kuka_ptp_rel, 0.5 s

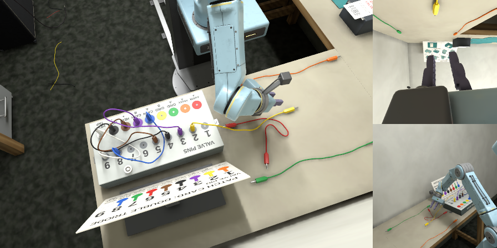R joints 19 43 6 92 22 89 7, 591 8 129, -6 81 -59, -96 -20 -18, 24. Torso joints 453. Camera 871 -313 780, -42 7 -91, 30 95 -7

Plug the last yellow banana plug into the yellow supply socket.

PTP_REL {A1 -4.31, A2 7.59, A3 -0.64, A4 1.85, A5 11.01, A6 -5.33, A7 6.23}
